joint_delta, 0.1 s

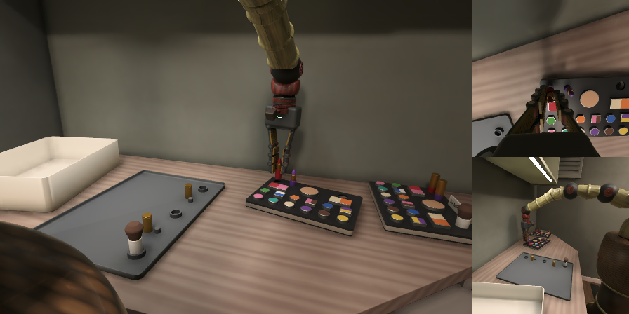R joints 2 71 6 41 0 61 6, 858 -27 70, 0 0 -100, -14 -99 0, 17. Torso joints 365. Base. Camera 80 -189 350, 89 34 -31, 37 -93 2

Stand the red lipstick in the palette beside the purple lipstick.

R499504500498500498501494 B500500500
